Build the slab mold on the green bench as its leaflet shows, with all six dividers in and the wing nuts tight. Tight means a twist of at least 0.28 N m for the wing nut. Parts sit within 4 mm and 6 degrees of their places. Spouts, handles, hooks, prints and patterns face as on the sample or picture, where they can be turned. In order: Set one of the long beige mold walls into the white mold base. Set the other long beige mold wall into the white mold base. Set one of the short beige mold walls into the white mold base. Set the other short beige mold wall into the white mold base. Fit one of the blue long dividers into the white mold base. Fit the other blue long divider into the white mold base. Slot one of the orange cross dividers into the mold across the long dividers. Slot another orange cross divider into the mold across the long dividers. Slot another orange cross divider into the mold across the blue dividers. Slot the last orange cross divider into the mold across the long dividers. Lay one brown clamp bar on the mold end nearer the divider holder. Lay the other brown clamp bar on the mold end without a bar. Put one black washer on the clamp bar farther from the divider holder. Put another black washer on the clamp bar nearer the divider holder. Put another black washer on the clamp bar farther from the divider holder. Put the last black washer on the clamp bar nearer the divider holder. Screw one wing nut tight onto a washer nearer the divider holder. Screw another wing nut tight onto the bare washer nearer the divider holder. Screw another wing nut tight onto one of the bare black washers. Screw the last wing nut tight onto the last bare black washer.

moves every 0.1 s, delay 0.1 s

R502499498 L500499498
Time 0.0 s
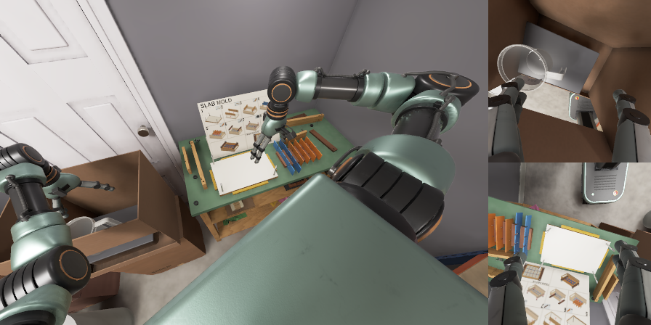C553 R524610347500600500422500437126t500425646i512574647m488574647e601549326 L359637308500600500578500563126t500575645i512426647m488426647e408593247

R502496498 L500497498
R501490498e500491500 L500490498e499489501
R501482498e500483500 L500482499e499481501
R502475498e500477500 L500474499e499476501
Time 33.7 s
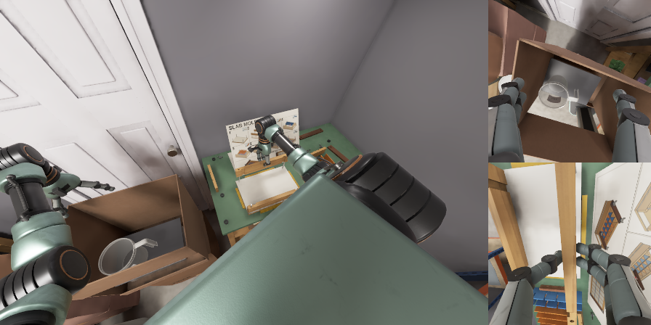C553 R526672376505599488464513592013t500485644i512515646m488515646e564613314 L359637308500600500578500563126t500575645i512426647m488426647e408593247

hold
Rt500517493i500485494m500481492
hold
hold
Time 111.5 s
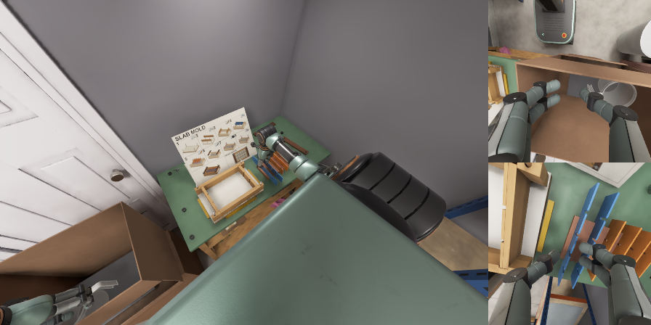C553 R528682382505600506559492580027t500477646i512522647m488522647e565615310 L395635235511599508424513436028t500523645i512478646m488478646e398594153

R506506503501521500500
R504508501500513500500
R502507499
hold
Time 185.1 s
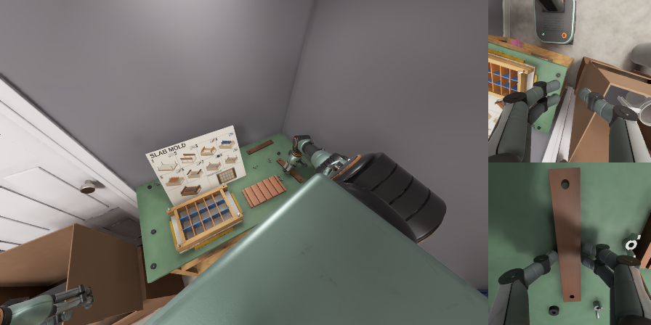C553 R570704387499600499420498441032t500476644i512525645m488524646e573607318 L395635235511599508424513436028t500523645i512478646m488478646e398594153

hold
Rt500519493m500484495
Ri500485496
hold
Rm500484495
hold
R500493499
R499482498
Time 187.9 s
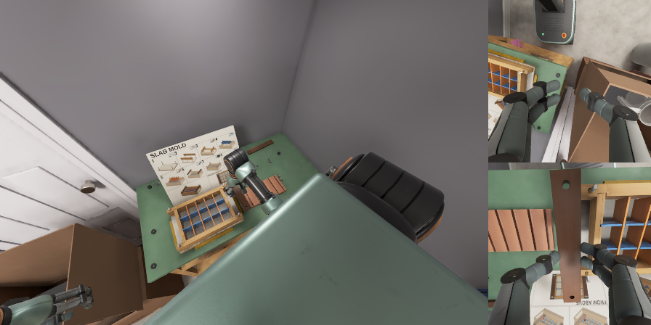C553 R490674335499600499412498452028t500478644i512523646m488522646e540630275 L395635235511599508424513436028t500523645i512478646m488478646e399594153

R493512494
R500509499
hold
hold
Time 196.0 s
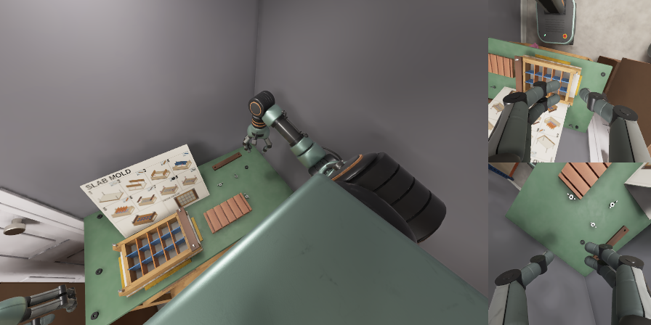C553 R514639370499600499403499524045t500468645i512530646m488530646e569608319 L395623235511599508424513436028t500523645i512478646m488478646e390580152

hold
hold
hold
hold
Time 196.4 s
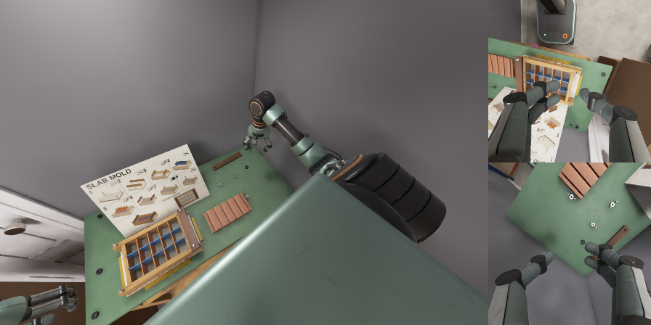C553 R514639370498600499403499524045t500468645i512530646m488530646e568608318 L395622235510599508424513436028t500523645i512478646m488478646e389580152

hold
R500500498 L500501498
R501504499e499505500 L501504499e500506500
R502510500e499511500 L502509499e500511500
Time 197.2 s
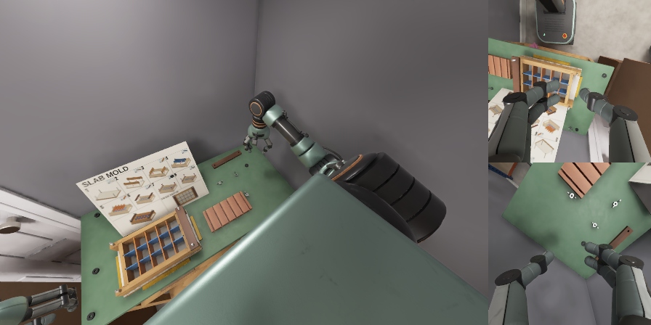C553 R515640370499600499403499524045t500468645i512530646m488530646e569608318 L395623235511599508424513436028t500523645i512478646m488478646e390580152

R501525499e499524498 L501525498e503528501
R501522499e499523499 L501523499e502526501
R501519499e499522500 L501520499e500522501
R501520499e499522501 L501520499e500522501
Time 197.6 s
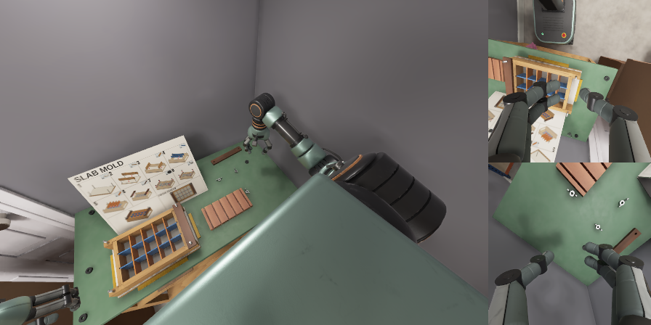C553 R515641370499600499403499524045t500468645i512530646m488530646e569609318 L395624235511599508424513436028t500523645i512478646m488478646e391582152

R501521499e499522500 L501520499e500523501
R501522499e499523500 L501522499e501524501
R501520499e499522501 L501520498e500522500
R501520499e499522500 L501521498e500522500
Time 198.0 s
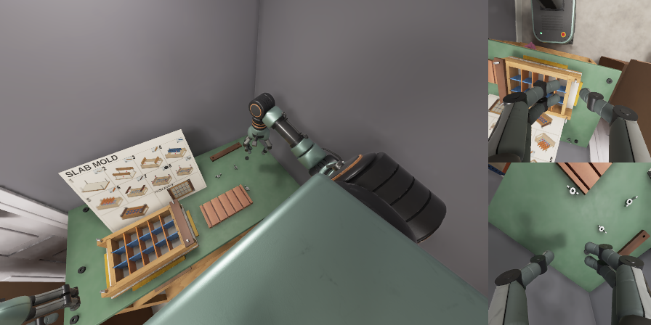C553 R515641370499600499403499524045t500468645i512530646m488530646e569609318 L395624235511599508424513436028t500523645i512478646m488478646e391582152

R501521500e499522500 L501521499e500523501
R501522500e498523500 L501522499e501524501
R500520499e498522500 L500520499e500523501
R500519499e499521500 L500519499e500521501
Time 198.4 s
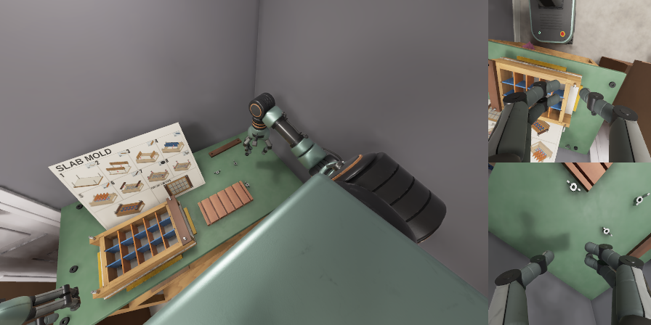C553 R515641370499600499403499524045t500468645i512530646m488530646e569609318 L395624235511599508424513436028t500523645i512478646m488478646e391582152

R501519499e499521500 L501519499e500521501
R501521499e499522500 L501520499e500522500
R501521499e499522500 L501521499e500523501
R501520499e499522501 L500520499e500522501
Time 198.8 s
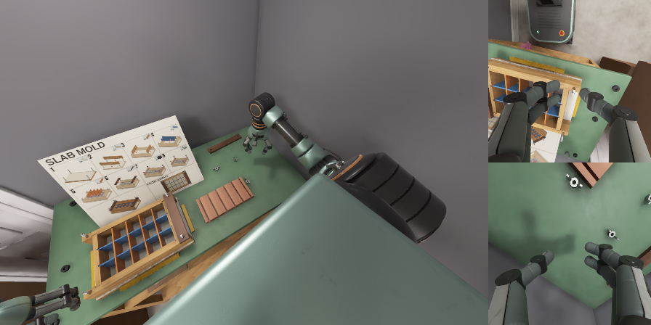C553 R515641370499600499403499524045t500468645i512530646m488530646e569609318 L395624235511599508424513436028t500523645i512478646m488478646e391582152

R501516500e499520502 L500516499e497517500
R501511499e499517503 L501511498e497513500
R501505499 L501505499
R501501499
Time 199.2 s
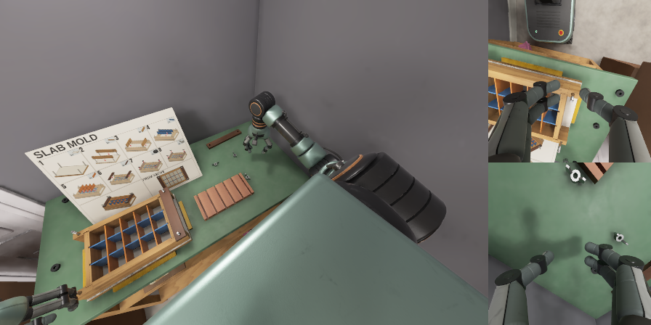C553 R515639370499600499403499524045t500468645i512530646m488530646e569608318 L395623235511599508424513436028t500523645i512478646m488478646e390580152

hold
hold
hold
R497499507500506500500
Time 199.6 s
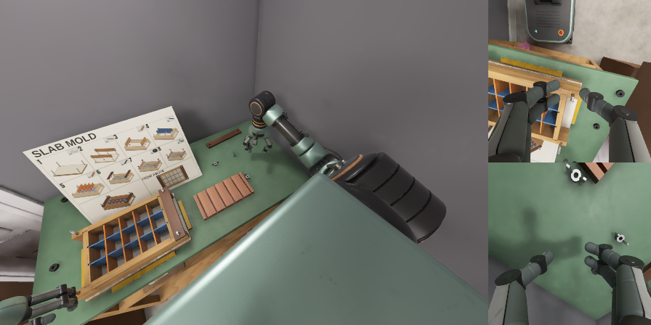C553 R515639370499600499403499524045t500468645i512530646m488530646e569608318 L395622235511599508424513436028t500523645i512478646m488478646e390581153

R494498515500514500500
R490497526501522500500
R486497532501528500500
R480496536501530500500
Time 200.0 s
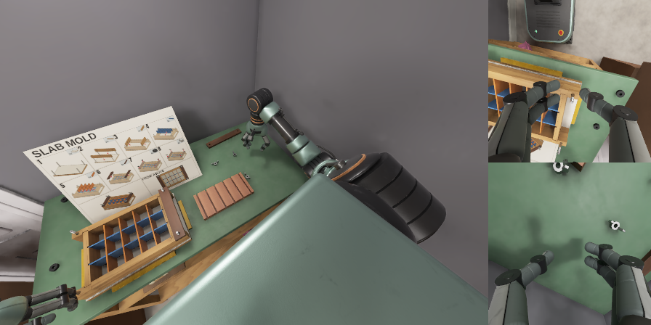C553 R512639376499600500408499540045t500468645i512530646m488530646e562609321 L395623235511599508424513436028t500523645i512478646m488478646e390581153

R474496538501530500500
R467497538501526500500
R460499534501521500500
R454501528501513500500
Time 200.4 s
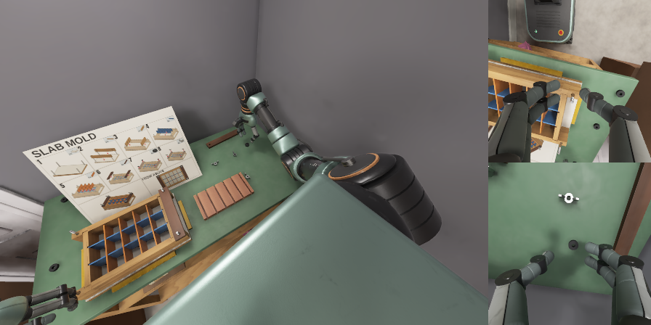C553 R502638391499600500432499573045t500468645i512530646m488530646e543605328 L395623235510599508424513436028t500523645i512478646m488478646e390581152

R451502523501507500500
R453503518
R457504515 L501499498
R469507510
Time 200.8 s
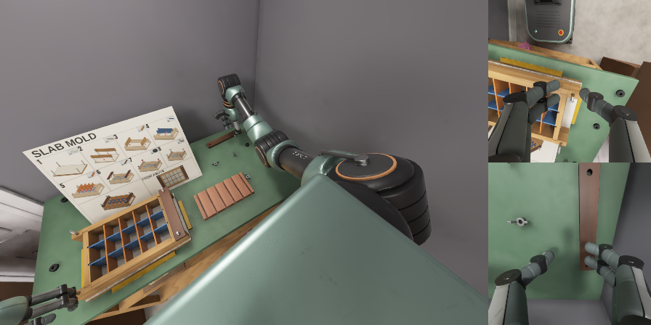C553 R483639402499600500442500582045t500468645i512530646m488530646e521594333 L395623235511599508424513436028t500523645i512478646m488478646e390581152

R483508506
R495507502
hold
hold
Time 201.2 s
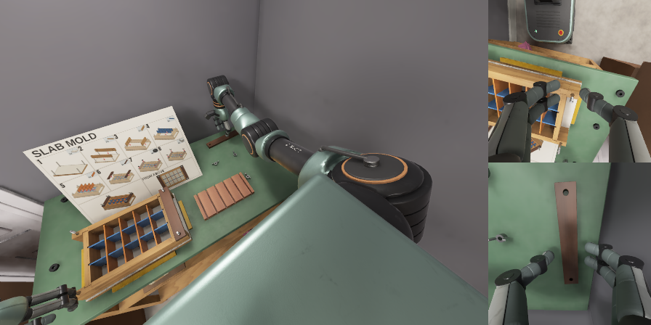C553 R474642405499600501442499581045t500468645i512530646m488530646e513586335 L395623235511599508424513436028t500523645i512478646m488478646e390580152

hold
R501506499
R501513499
R501519498
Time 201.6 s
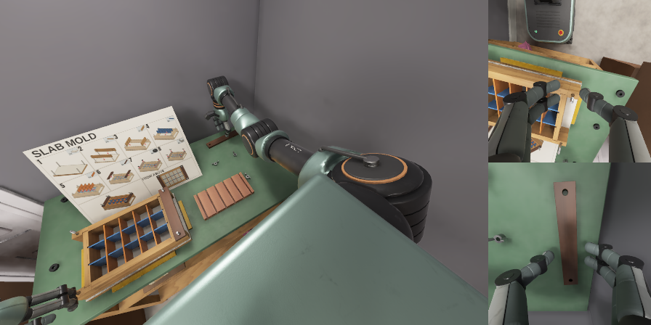C553 R474643405499600501442499581045t500468645i512530646m488530646e513586335 L395623235511599508424513436028t500523645i512478646m488478646e390580152

R501520498
R501517499501499500500
R501511499
R501505499
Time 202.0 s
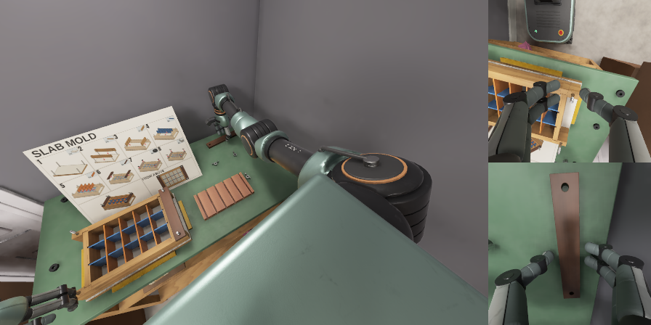C553 R473651405499600501442499581045t500468645i512530646m488530646e512586334 L395623235511599508424513436028t500523645i512478646m488478646e390580152

hold
hold
hold
Rt500508500i500493500m500492500
Rt500502500i500499500m500499500
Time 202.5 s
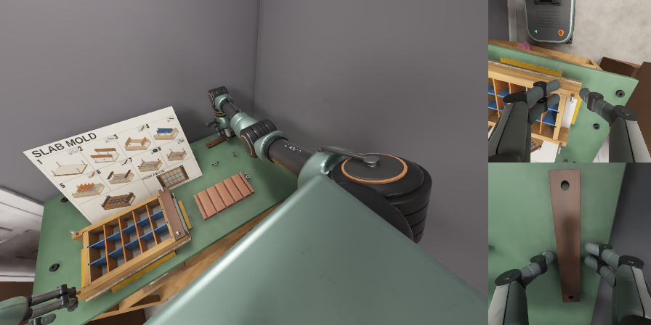C553 R473653405499600502441498581045t500468645i512530646m488530646e512586334 L395623235511599508424513436028t500523645i512478646m488478646e390580152

Rt500510498i500494499m500494499
Rt500518494i500487497m500488497
Rt500523492i500483495m500483495
Ri500484496m500484496
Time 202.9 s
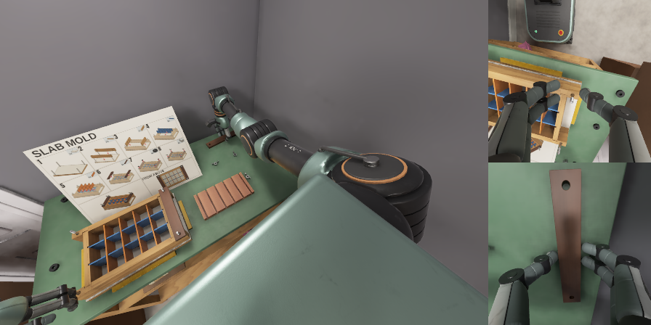C553 R473653405499600502441498581030t500477644i512524645m488524646e512586334 L395623235511599508424513436028t500523645i512478646m488478646e390580152

Rt500519493i500484496m500484496
hold
R502499499
hold
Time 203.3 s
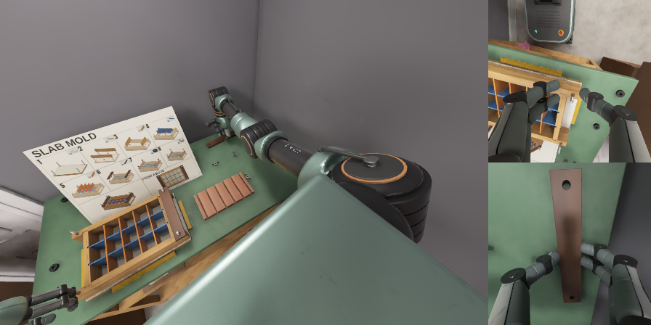C553 R473653405499600502441498581028t500478644i512523646m488523646e512586334 L395623235511599508424513436028t500523645i512478646m488478646e390580152

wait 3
R501496499 L501496499
R501491499e499489501 L501491499e500494501
R501485499e499482501 L501485498e500487500
R502479499e499476501 L501480498e501481500
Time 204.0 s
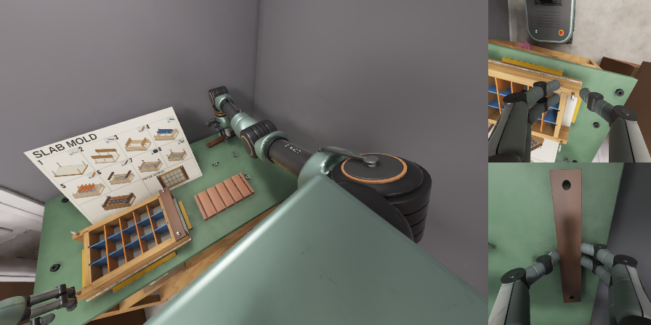C553 R474652405499600502441498581028t500478644i512523646m488523646e513587334 L395622235511599508424513436028t500523645i512478646m488478646e390581152

R502475498e499476501 L501477498e500479501
R501470499e499475501 L501471498e498474501
R501472498e499476501 L501472498e498475501
R501473499e499475501 L501473499e499476501
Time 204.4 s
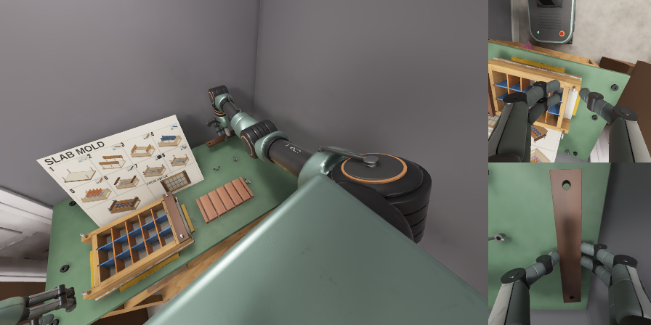C553 R473651405499600502441498581028t500478644i512523646m488523646e512588334 L395621235511599508424513436028t500523645i512478646m488478646e389580152

R502476499e499475501 L501477499e500480501
R502476499e499475501 L501477498e500480501
R501476498e499475501 L501476498e501480501
R501476498e498474501 L501476498e501480501
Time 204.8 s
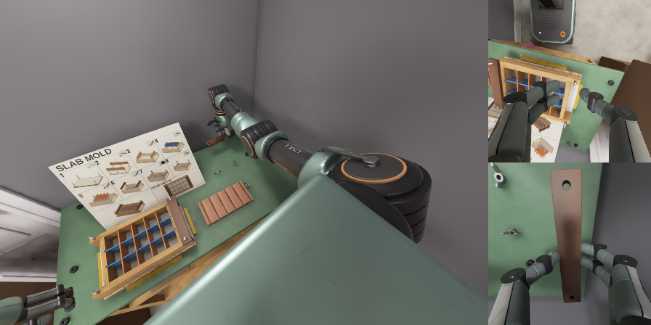C553 R474651405499600502441498581028t500478644i512523646m488523646e513588334 L395621235511599508424513436028t500523645i512478646m488478646e389579152

R501476498e498473501 L501476498e501480501
R501476499e498473501 L501477498e501480501
R501477499e498474501 L501477498e501481501
R501475499e499475501 L501475498e500479501
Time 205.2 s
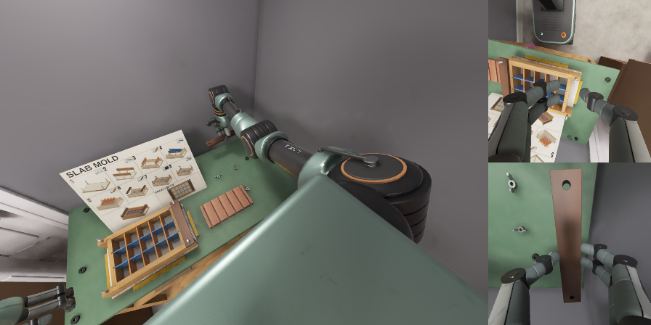C553 R473651405499600502441498581028t500478644i512523646m488523646e513588334 L395621235511599508424513436028t500523645i512478646m488478646e389579152

R502476499e499475501 L501476498e500480501
R502477499e499475501 L501477498e501481501
R502476498e499474501 L501477498e501481501
R501475498e499474501 L501476498e501480501
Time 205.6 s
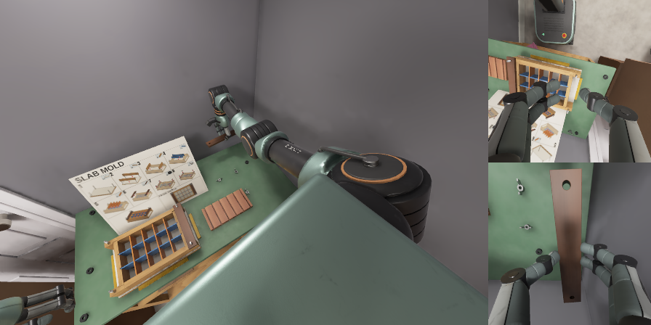C553 R474651405499600502441498581028t500478644i512523646m488523646e513588334 L395621235511599508424513436028t500523645i512478646m488478646e389579152

R501476498e498473501 L501476498e501481501
R501480499e498472502 L501480498e503484501
R502484499e498475502 L501485498e504489501
R502490499e498484502 L501491498
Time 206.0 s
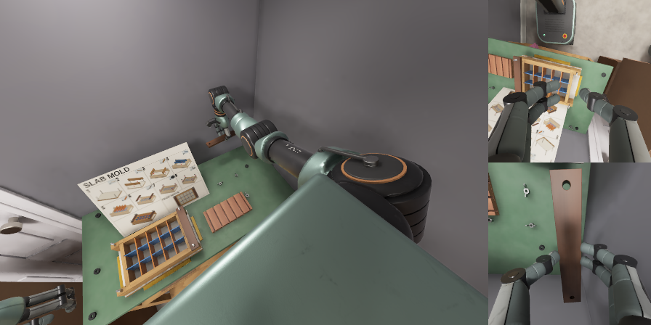C553 R473652405499600502441498581028t500478644i512523646m488523646e513588334 L395622235511599508424513436028t500523645i512478646m488478646e390580152

hold
L501498499
hold
hold
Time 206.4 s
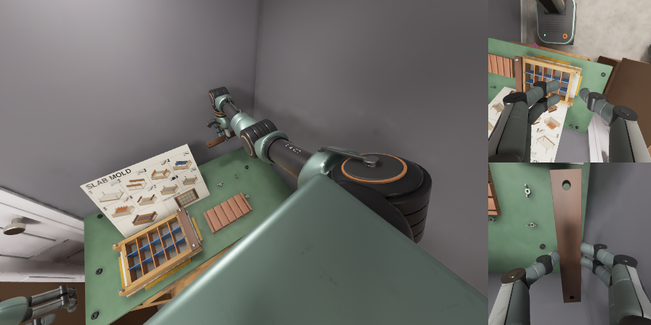C553 R474653405499600502441498581028t500478644i512523646m488523646e512586334 L395623235511599508424513436028t500523645i512478646m488478646e390580152

hold
R506501493500494500500 L495501503502500503500
R512504487500487500500i500484494m500484494 L488506509504500507500
R519510479500479500500 L479511517506499511500
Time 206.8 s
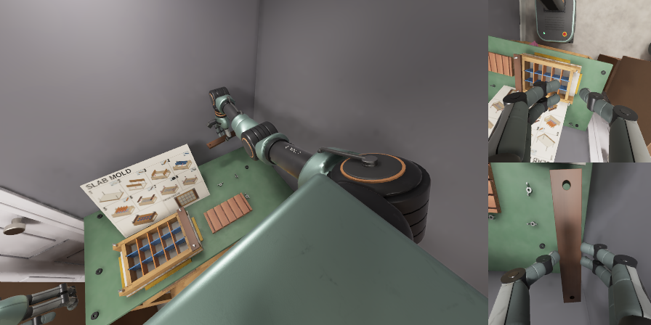C553 R475653403499600502437498578028t500478644i512523646m488523646e513588333 L394623236508599510424513436028t500523645i512478646m488478646e391581152

R522512476500473500500 L473514523508499514500
R524515473499470500500 L472516529509499515500
R524514473499469500500 L475516532508499516500
R522513475499472500500 L489513533506499512500
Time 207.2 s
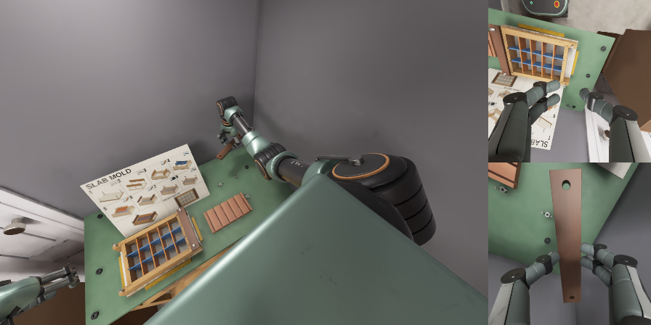C553 R483659394499600501413498549028t500478644i512522646m488522646e523603326 L382630247490597521423506436028t500523645i512478646m488478646e400601161

R520512478500475500500 L503508533504499509500
R519510481500477501500 L513504531503499506500
R521513477499474500500 L520503532
R523513474499471500500 L524502529
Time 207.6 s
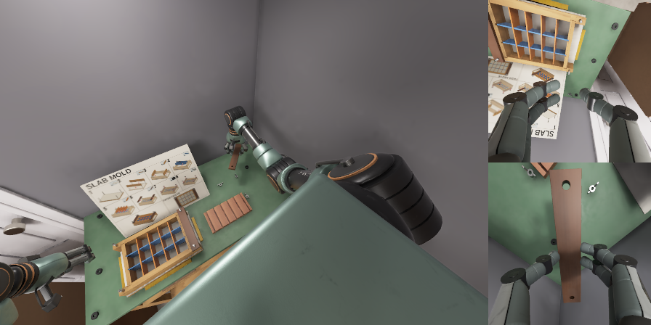C553 R491664385498600501401498514028t500478644i512522646m488522646e534613318 L383633260479594526423501436028t500523645i512478646m488478646e420623184

R524514472500469500500 L520502521
R523514473500469500500 L512502511
R522514473500470500500 L505501504
R518511476500474500500
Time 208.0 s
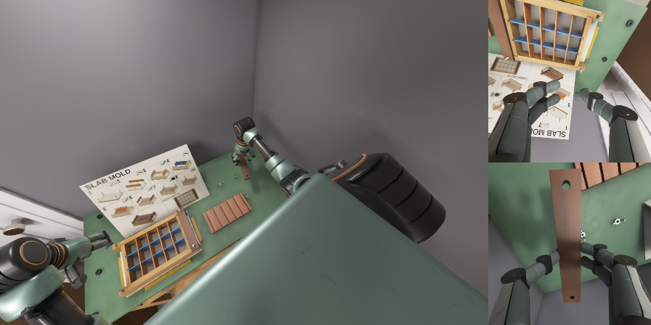C553 R500671374498600499404498471028t500478644i512522646m488522646e545619310 L389634268479594526423500436028t500523645i512478646m488478646e439629203

R514508481499481500500 L499500498
R509505488499487500500
R505502495
hold
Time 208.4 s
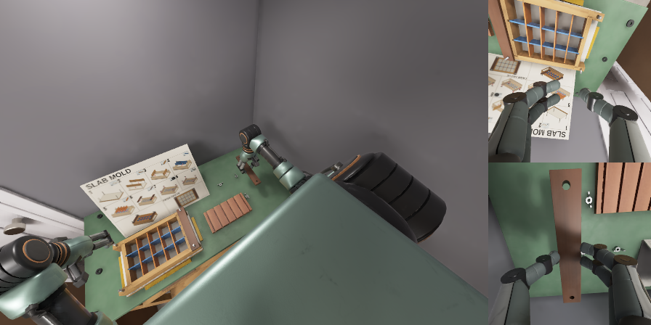C553 R505674368498600498414497448028t500478644i512522646m488522646e554621305 L390635269479594526423501436028t500523645i512478646m488478646e440629205

hold
hold
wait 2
R500498499
R500497499 L499499499
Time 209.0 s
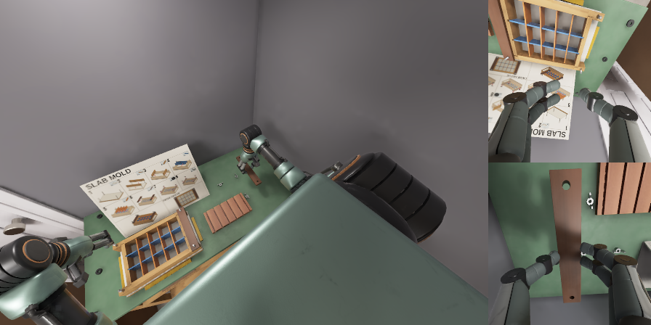C553 R506674368498600498414497448028t500478644i512522646m488522646e554621305 L390635269479594526424501436028t500523645i512478646m488478646e440629204

hold
hold
R500499498
hold
B500502500
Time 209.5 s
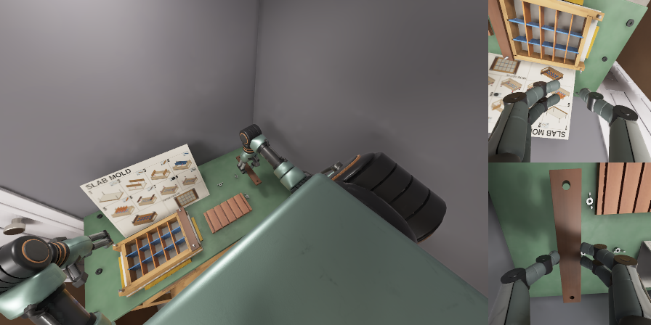C553 R505674368498600498414497448028t500478644i512522646m488522646e554621305 L389635269479594526424500436028t500523645i512478646m488478646e440629204

B500507500
B500514500
B500522500
B499529500
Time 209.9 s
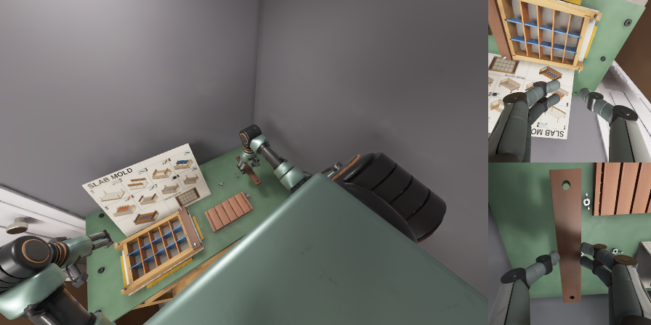C553 R505674367498600498414497448028t500478644i512522646m488522646e554621305 L389634268478594526424500436028t500523645i512478646m488478646e439629204

B499536500
B499542500
B499548501
B499554501
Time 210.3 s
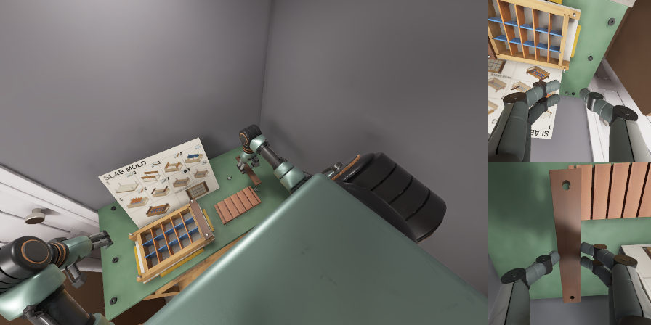C553 R505674367498600498414497448028t500478644i512522646m488522646e556621306 L389634269479594526424500436028t500523645i512478646m488478646e441629205

B499557500
B499562500
B499566501
B499571501
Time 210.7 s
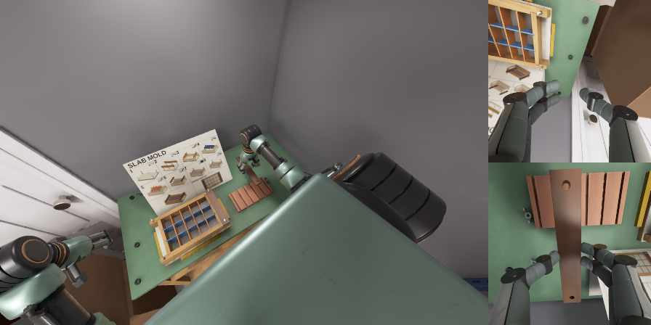C553 R505674367498600498414497448028t500478644i512522646m488522646e556621307 L389634269479594526424500436028t500523645i512478646m488478646e442629206

B499573500
B499575500
B499576501
B499578501
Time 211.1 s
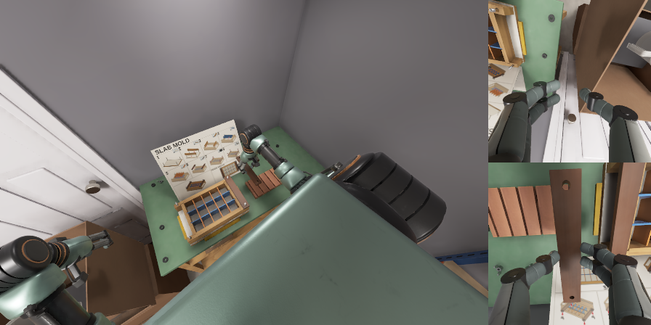C553 R505674368498600498414497448028t500478644i512522646m488522646e557621308 L389635269479594526424500436028t500523645i512478646m488478646e443629207

B499577501
B499576500
R501499500 B499577500
B498573500
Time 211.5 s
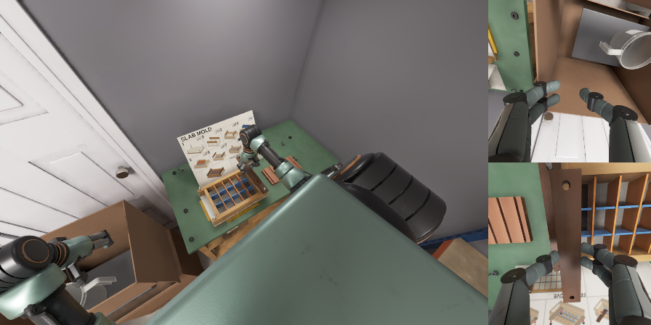C553 R505674368498600498414497448028t500478644i512522646m488522646e557621307 L389634269479594526424501436028t500523645i512478646m488478646e443629207

B498569501
B499568501
B499564501
B499559500
